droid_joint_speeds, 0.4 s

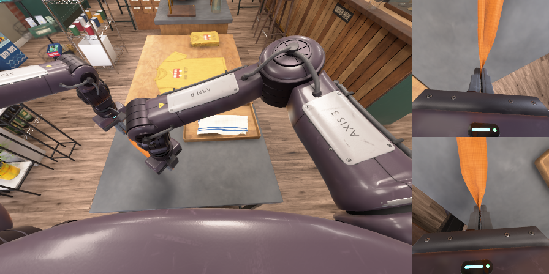R joints 98 -13 -107 91 -72 7 140, 335 134 111, 0 0 -100, 81 -59 0, 3. L joints 105 57 -122 91 -71 8 -2, 498 356 112, 0 0 -100, -81 59 0, 3. Torso joints 748. Base. Head 0 57. Camera 126 3 645, 54 0 -84, 0 -100 0

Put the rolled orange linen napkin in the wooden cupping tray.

[0.06, 0.17, -0.06, 0.10, 0.01, -0.02, -0.21, 1.00, -0.05, -0.06, 0.08, 0.01, 0.05, -0.02, 0.22, 1.00, 0.000, 0.000, 0.000, 0.000, 0.00, 0.00]
